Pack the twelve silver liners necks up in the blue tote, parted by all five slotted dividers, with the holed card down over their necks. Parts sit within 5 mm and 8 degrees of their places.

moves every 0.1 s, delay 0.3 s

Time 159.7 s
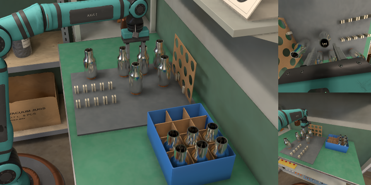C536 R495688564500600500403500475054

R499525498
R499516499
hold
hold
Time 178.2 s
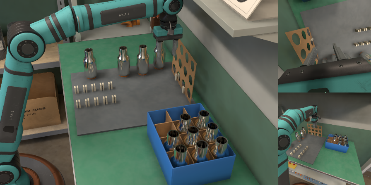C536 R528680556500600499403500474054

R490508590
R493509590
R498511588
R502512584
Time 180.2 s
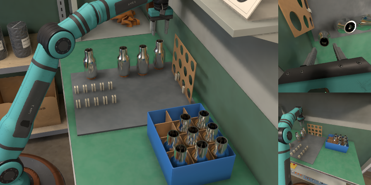C536 R525688621500600500403500474054

R499508496
R500519494
R500529493
R500534494
R499531496
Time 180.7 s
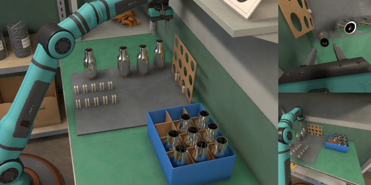C536 R525688620500600500403500474054

R499526497
R499516498
hold
hold
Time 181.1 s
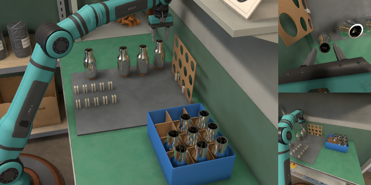C536 R525698619500600500403500474054

hold
R499499499500500500476
hold
hold
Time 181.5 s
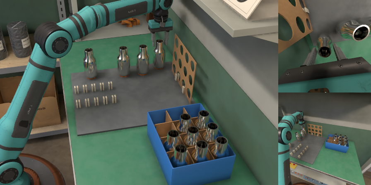C536 R525702618500600500403500474054

hold
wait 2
R500484499
R500468499
R500448498
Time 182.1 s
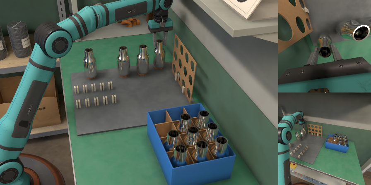C536 R525702618500600500403500474040

R499435497
R498433490
R498437481
R497444465
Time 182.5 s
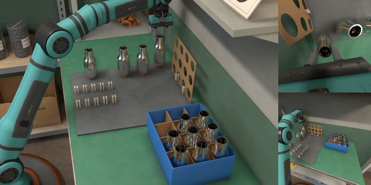C536 R525693618500600500403500474040

R496449448
R496457431
R495464418
R495473410
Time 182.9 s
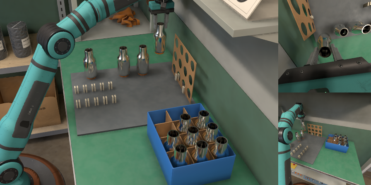C536 R525675613500600500403500474040

R494480405
R495487403
R495492402
R496497402
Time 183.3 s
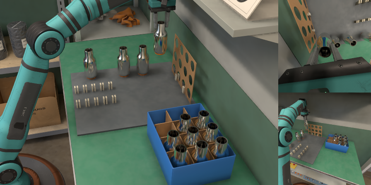C536 R524665589500600500403500474040

R496501402
R496505402
R496507402
R496508402
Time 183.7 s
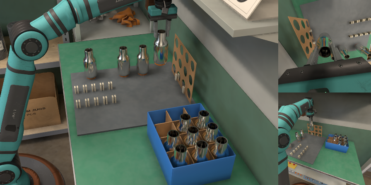C536 R523663561500600500403500474040

R497508402
R497507402
R498507402
R499506402
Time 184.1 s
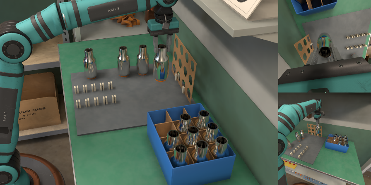C536 R522665535500600500403500474040

R501507402
R503508404
R505509409
R506509423
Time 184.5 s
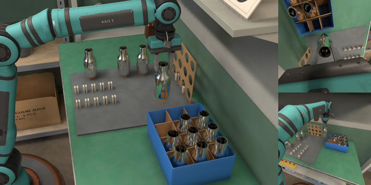C536 R521668503500600501403500474040

R506507440
R504504462
hold
hold
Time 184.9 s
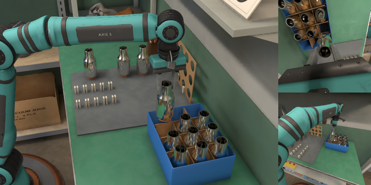C536 R523671476500600501403500474040

R500499499
hold
hold
hold
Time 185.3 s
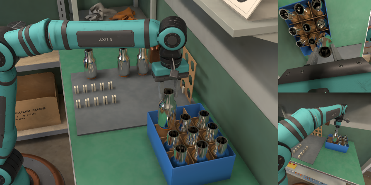C536 R524672469500600500403500474040

hold
R498499503
hold
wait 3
R499510500
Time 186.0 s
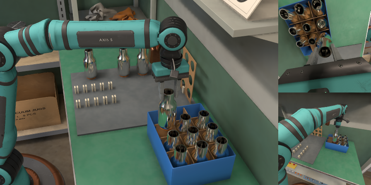C536 R524672469500600500403500474040

R499524499
R500545499
R499561499
R499567500
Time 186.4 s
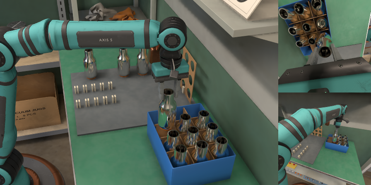C536 R524673469500600500403500474040

R498565500
R498551501
R498537501
R499521501
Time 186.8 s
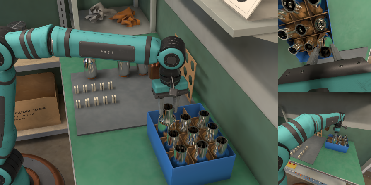C536 R524691469500600500403500474040

R499510501500500500514
hold
hold
hold
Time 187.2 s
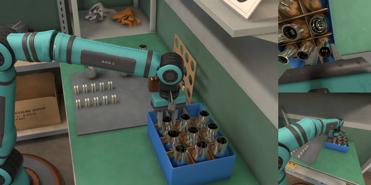C536 R524703469500600500403500474040

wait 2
R498486500
R498473501
R498460504
R497455510
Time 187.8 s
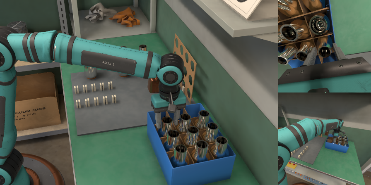C536 R524703469500600500403500474054

R496456522
R494460535
R491465552
R489471567
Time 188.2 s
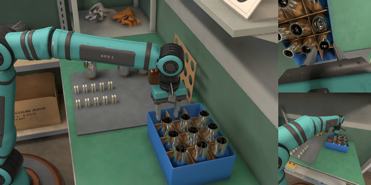C536 R524693470500600500403500474054

R487478579
R486484587
R485491590
R484494592
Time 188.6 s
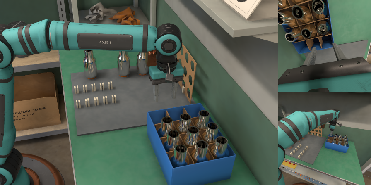C536 R521683485500600499403500475054

R484498592
R484500593
R484503593
R485505592
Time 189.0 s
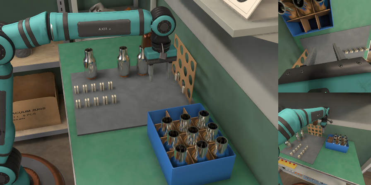C536 R518680512500600499403499475054

R485507592
R485508592
R485510592
R485510592
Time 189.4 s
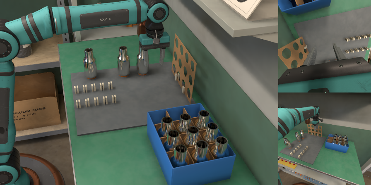C536 R513681539500600499403499475054

R485510591
R485509591
R485509589
R486509585
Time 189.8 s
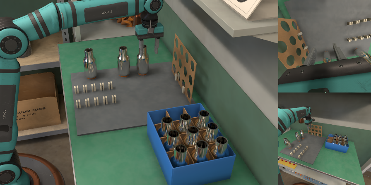C536 R509684567500600499403500475054

R488507572
R491505555
R494503534
hold
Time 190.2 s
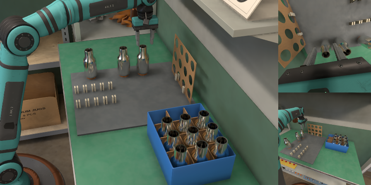C536 R505686593500600499403500475054

hold
hold
hold
hold
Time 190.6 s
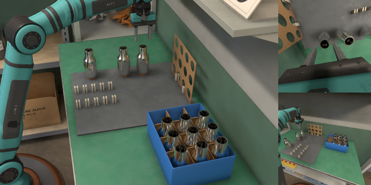C536 R504688604500600499403500474054

hold
hold
R499498498
R499498497
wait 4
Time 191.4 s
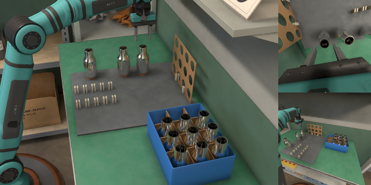C536 R504688605500600500403500474054

R500509498
R501520499
R501531499
R500535499
R499531499
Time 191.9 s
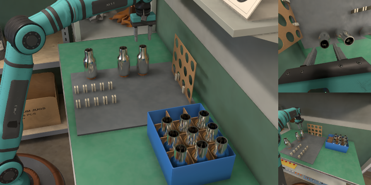C536 R504689604500600500403500474054

R499525498
R499515499
hold
R499502499
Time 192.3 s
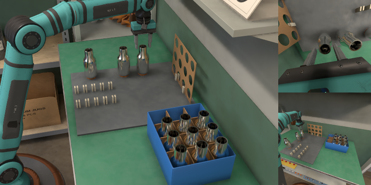C536 R504699604500600499403499474054

hold
R499499499501500499476
hold
hold
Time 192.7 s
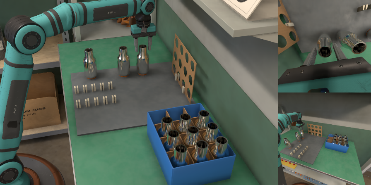C536 R504702604500600500403500474054

R500498499500500500500
hold
hold
hold
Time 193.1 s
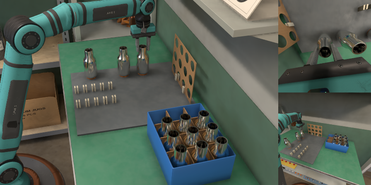C536 R504702604500600500403500474040

hold
R499484498
R499468499
R499450498
R500439497
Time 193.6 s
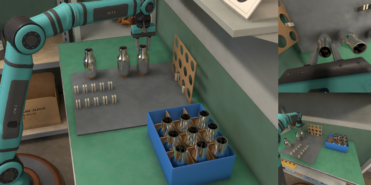C536 R504702604500600500403500474040

R502438492
R506443484
R512450470
R519457456
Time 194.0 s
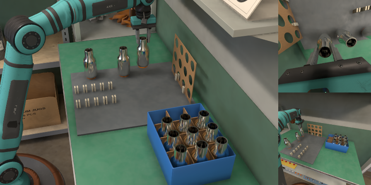C536 R504689604500600500403500474040

R527464439
R533470426
R537476417
R539482413
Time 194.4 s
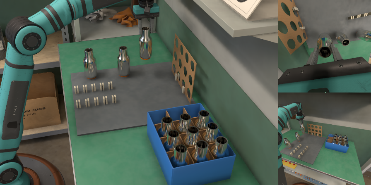C536 R508674596500600500403500474040

R539487412
R540491411
R540496411
R540499410
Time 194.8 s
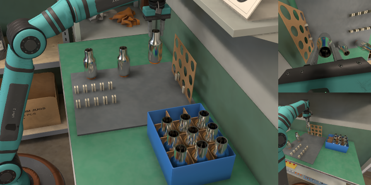C536 R519667572500600500403500474040

R540503410
R540504410
R540506411
R540506411
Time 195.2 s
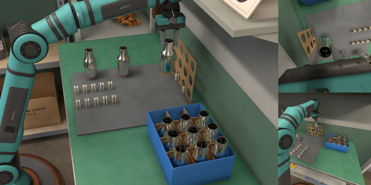C536 R531666546500600501403500474040

R539508413
R537509417
R531510430
R524509445
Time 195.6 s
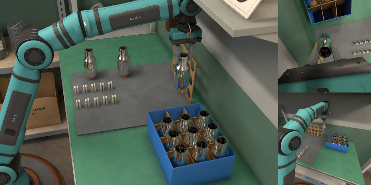C536 R543668520500600501403500474040

R515506466
R507502482
hold
hold
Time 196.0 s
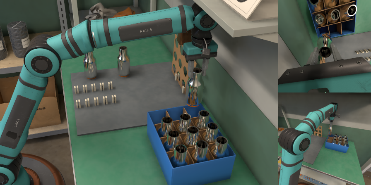C536 R553671498500600500403500474040

R499499500
hold
hold
hold
R499498502
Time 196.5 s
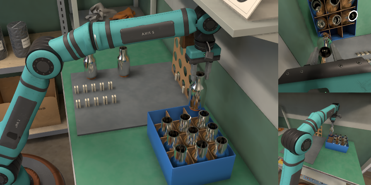C536 R554672495500600500403500474040

R498498503
hold
hold
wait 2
R499511499
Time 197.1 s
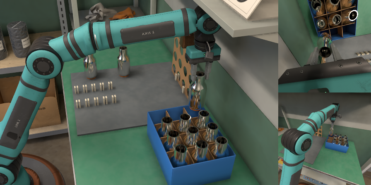C536 R554672496500600500403500474040

R500525498
R500546498
R500561499
R499567500
R498565500
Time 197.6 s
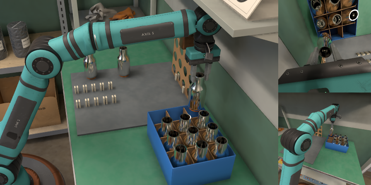C536 R554674496500600500403500474040

R498552500
R498538500
R498522500
R498510501500500500514
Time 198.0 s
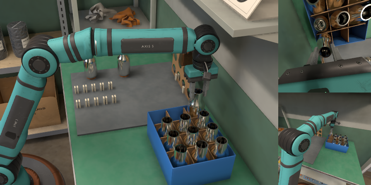C536 R554693495500600500403500474040

R499503501
hold
hold
R499499500
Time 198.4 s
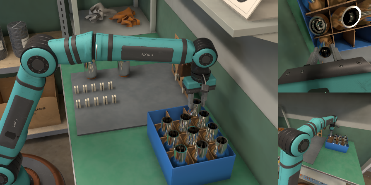C536 R554703495500600500403500474040

hold
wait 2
R499485501
R498471501
R496458504
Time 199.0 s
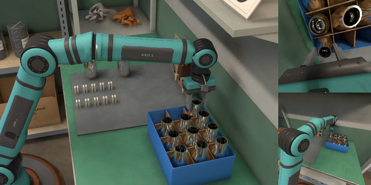C536 R554703495500600500403500474054

R492454509
R485456520
R477460532
R466465547
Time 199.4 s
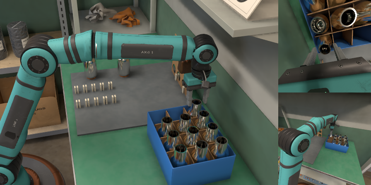C536 R554698496500600500403500474054

R457471560
R450478569
R446485575
R444491577
